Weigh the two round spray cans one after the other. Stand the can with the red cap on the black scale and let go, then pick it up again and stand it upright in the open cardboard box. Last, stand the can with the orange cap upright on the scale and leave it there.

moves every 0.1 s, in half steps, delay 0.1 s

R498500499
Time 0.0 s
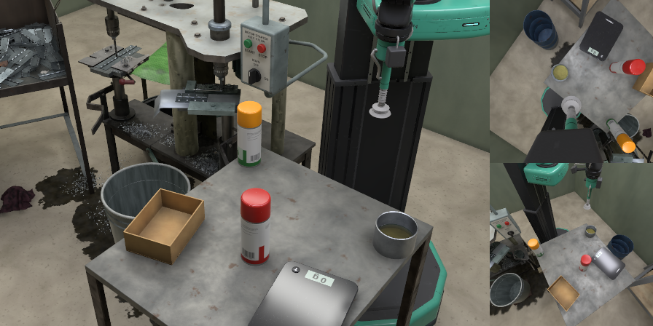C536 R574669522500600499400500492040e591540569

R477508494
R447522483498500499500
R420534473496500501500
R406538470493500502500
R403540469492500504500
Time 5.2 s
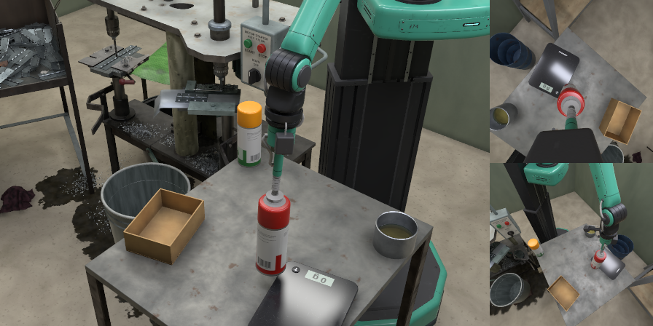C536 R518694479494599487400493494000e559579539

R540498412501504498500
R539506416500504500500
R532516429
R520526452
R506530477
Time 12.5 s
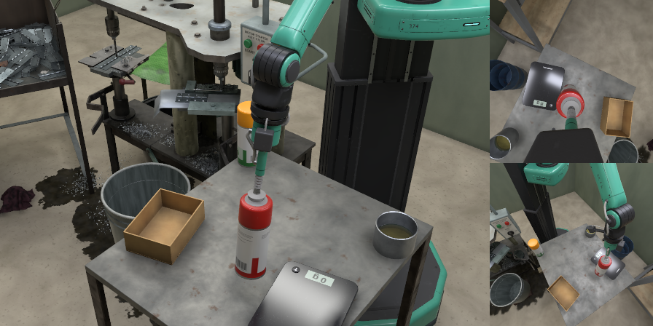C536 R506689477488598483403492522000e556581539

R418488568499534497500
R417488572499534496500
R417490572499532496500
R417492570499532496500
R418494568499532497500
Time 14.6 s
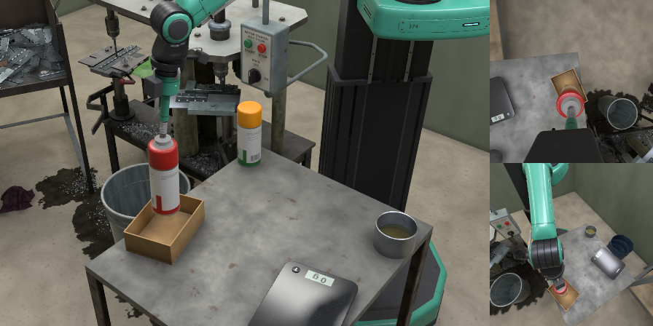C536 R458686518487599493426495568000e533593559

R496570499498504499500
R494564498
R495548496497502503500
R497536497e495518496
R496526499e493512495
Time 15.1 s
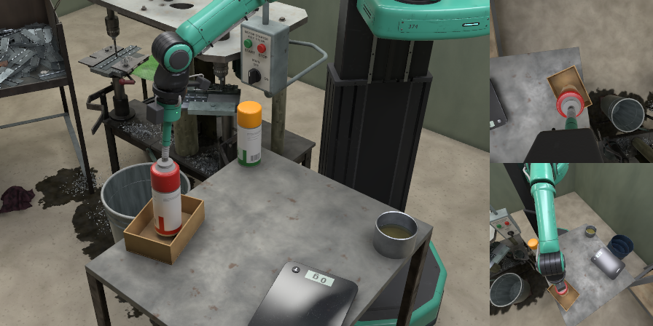C536 R458701518487599493428496569000e532606558

R497524501500500500530
R496514499
R496508499
hold
hold
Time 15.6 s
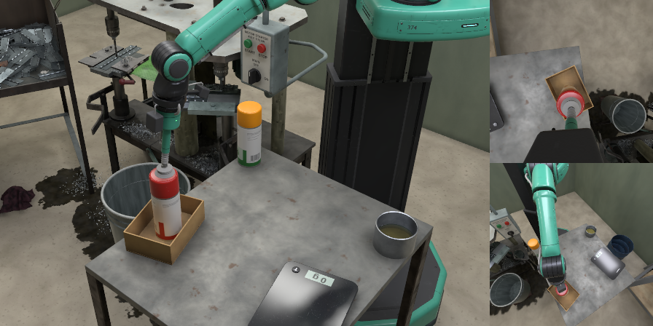C536 R457706517487599493428495569040e531610558

R504500501
hold
R502498501
R502486501
R503470503
R509446512
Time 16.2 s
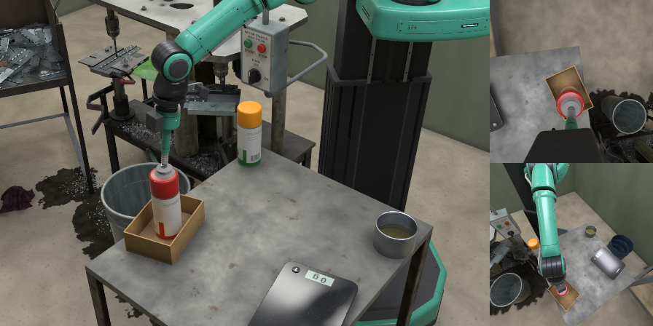C536 R457706517487599493428496569040e531609558

R518436528
R536450553499500497500
R553476577498500495500
R559492585496500494500
R560496588498498495500
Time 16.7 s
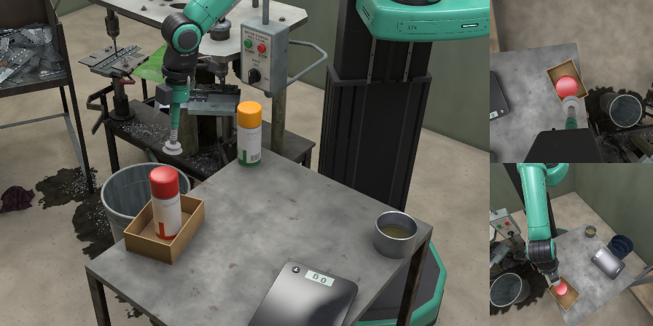C536 R463695526487599492428496569040e533586563

R560500586498498495500
R560500586496500494500
R560500588496500494500
R558498587498500495500
R559500585498500495500
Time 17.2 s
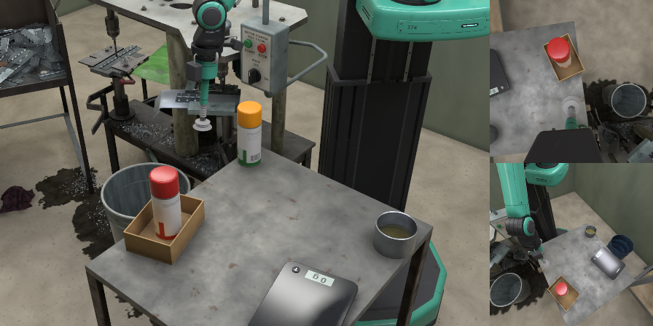C536 R479694551491599488428502569040e538570576

R560500586497500497500
R561500584497500497500
R560498586497500497500
R559500585498498499500
R555500582
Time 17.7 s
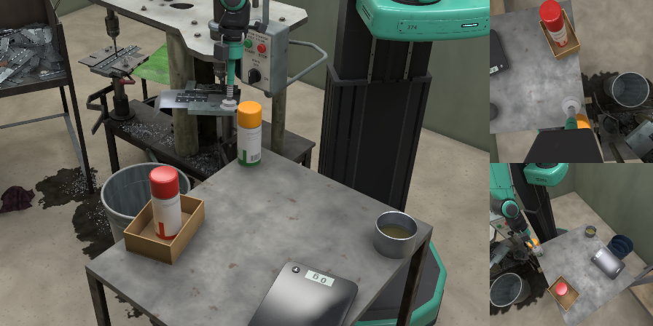C536 R494695574494599484428506569040e543562589

R549500569502500501500
R537500552502500501500
R522500527
hold
R501500498
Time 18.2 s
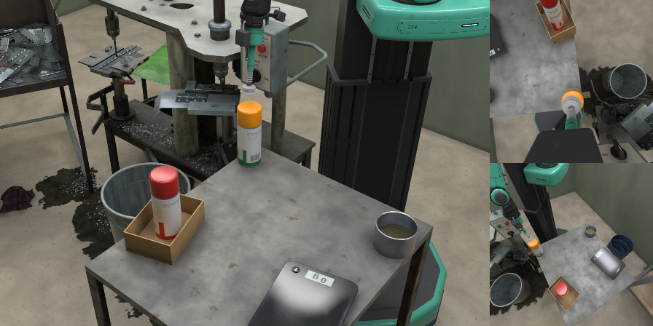C536 R505695590493598484427506569040e548558598

hold
hold
hold
R502498501
R504498501
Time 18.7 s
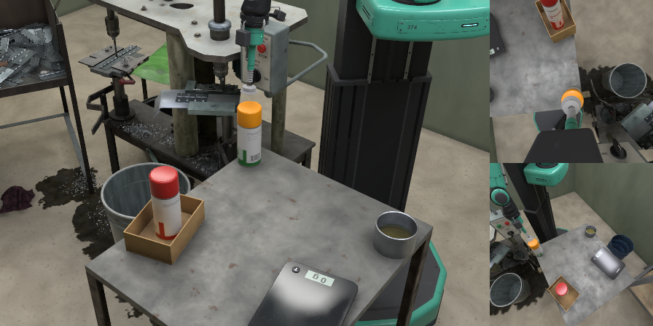C536 R505695590493599484427506569040e548558598

hold
hold
R501502498499500502460
R501524498
R501544498
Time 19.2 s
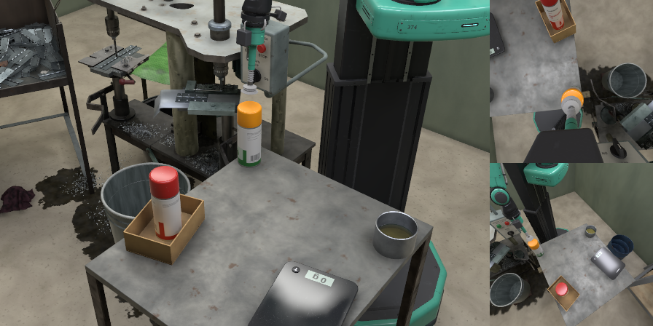C536 R505695590492598484427505569040e548558599

R503548497
R499538497
R501530498
R503522499
R501512498
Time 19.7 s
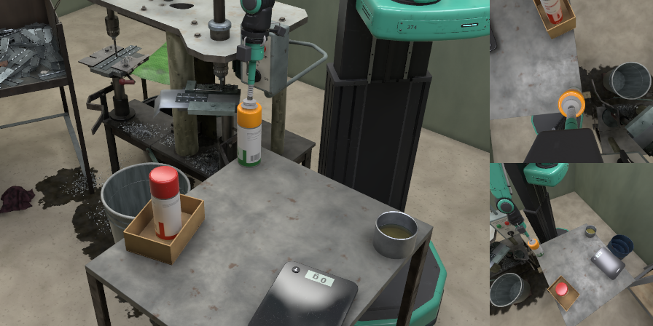C536 R505706590492598484428505569000e543566599

R503504497
R501492498
R496476499
R494454500
R498444499
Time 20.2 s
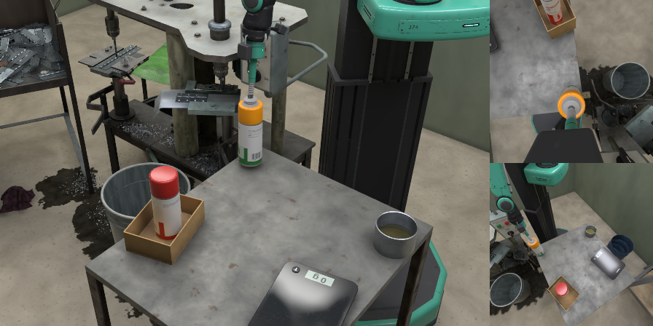C536 R506704590492598484427505569000e544565599

R499458497
R499482497501500498500
hold
hold
hold
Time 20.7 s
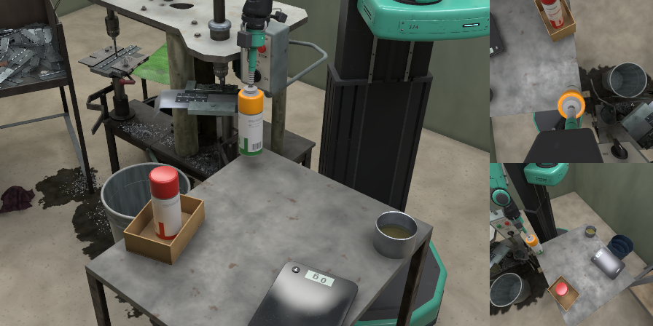C536 R506696590493599485428505569000e547559598

hold
R497500497
hold
hold
hold
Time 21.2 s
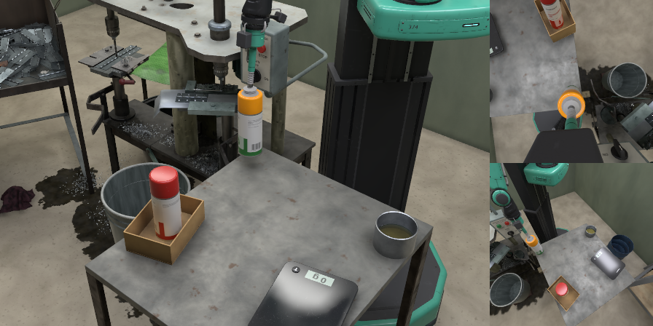C536 R506696590492599485428505569000e547560598

hold
R504498459499500497500
R512498419
R517498395499498496500
R518496392499496496500
R516494391499494497500
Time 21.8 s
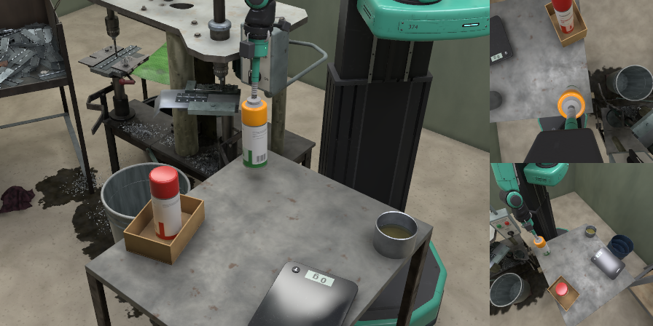C536 R508696574495599485427507568000e547559590

R519496390501492498500
R519496390501492498500
R517496387501492498500
R517496389500494500500
R519498390500494500500
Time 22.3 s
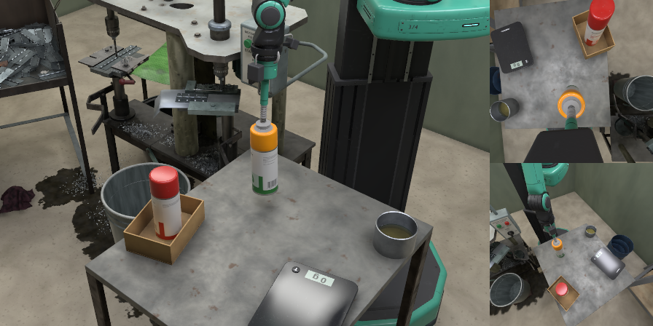C536 R514695545497599486423506563000e550559573

R519498390502492501500
R517496389502492501500
R517496387500492500500
R519496390499494502500
R519498390499494502500
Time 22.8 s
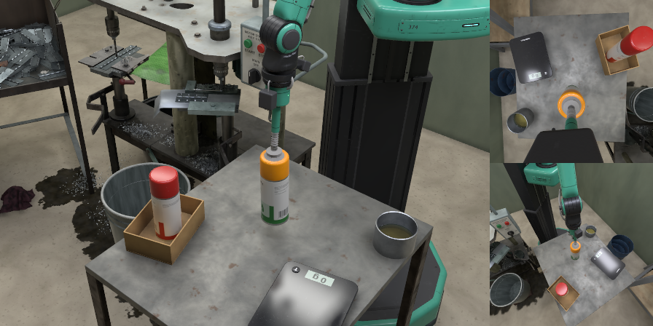C536 R518694520497599488419505559000e554563556

R519498390501492503500
R517498389501492503500
R517496389499494504500
R517498389499494504500
R519498390499492504500
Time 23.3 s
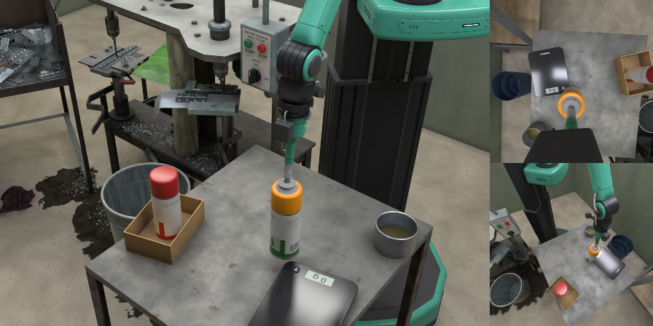C536 R524694488495599490415501553000e560571542

R519498390
R519498390497496501500
R516508397
R514516407
R509528435
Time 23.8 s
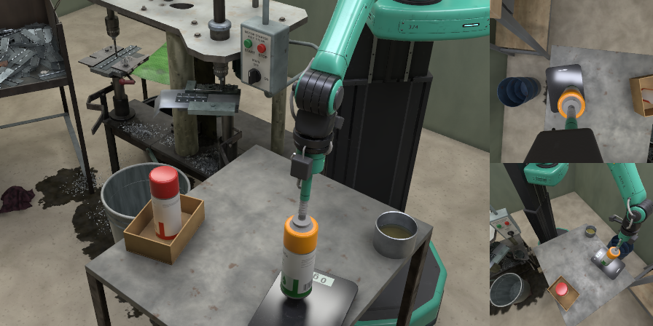C536 R530694461495599491413500550000e565586529

R503534463
R499534485
R498524493498500499530
R497514497
R498510499
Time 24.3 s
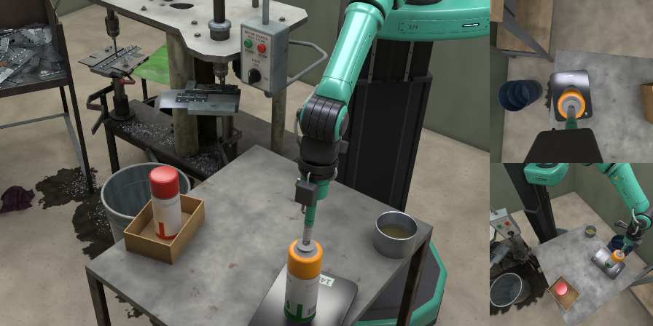C536 R531701454495599489413501550000e566600525

hold
hold
hold
hold
hold
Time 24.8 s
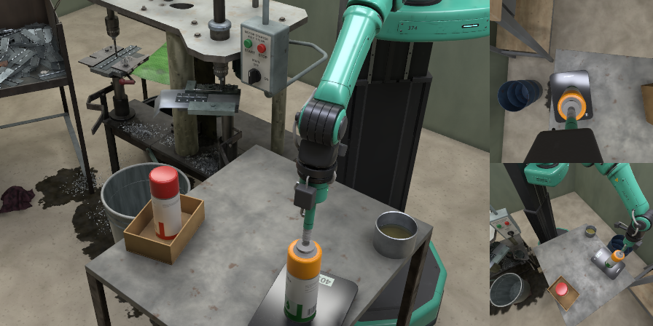C536 R531702453495599490413501550040e565601525

hold
hold
hold
R501498503
R502498505
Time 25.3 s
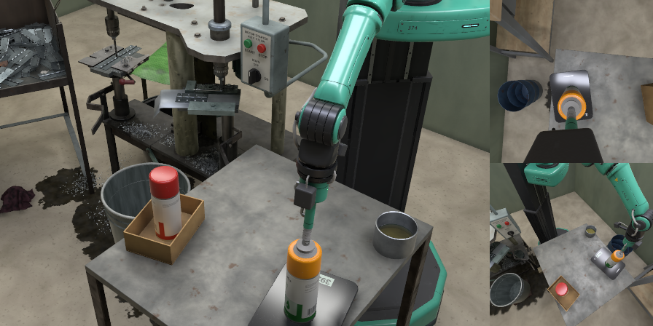C536 R531702453495599489413501550040e565600525

hold
hold
hold
R499486502
R501468503
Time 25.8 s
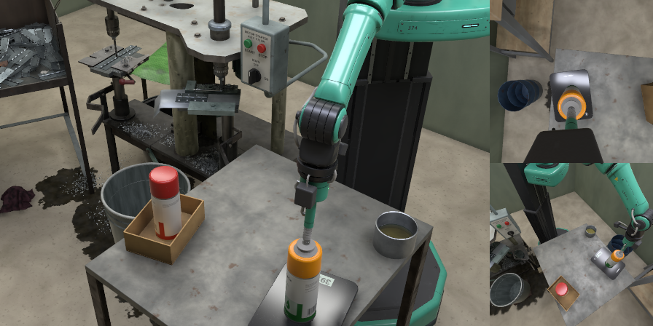C536 R531702454495599490413501550040e566600525

R501446504
R504430508
R505418510
R505414510
R505416510
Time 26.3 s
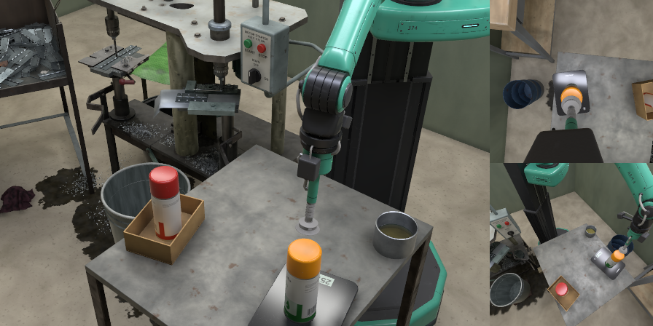C536 R531686455495599489413501550040e567587527

R505426510
R504454508
R501482504
hold
hold
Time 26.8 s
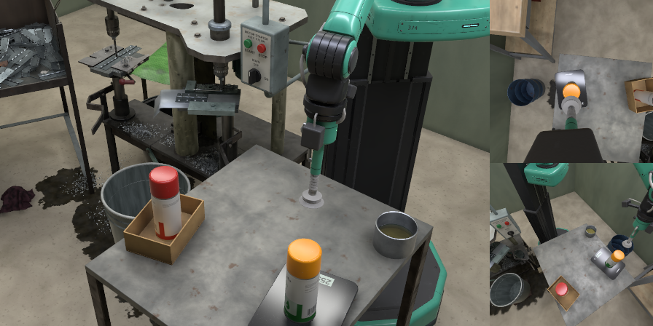C536 R532674457495599489413501550040e568577530

hold
hold
hold
hold
hold
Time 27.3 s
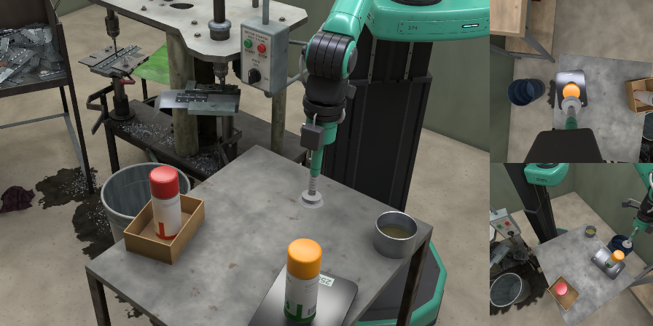C536 R532674457495599489413501550040e568577530

hold
hold
hold
hold
hold
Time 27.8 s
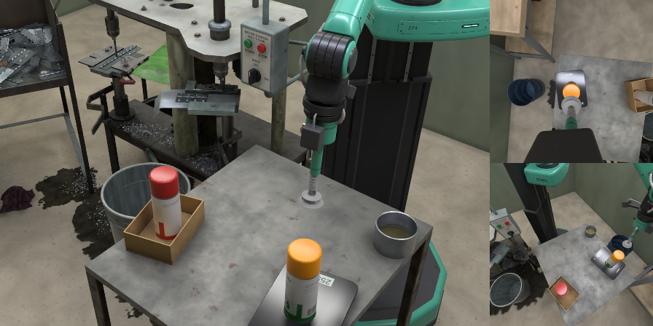C536 R532674457495599489413501550040e568578530

done
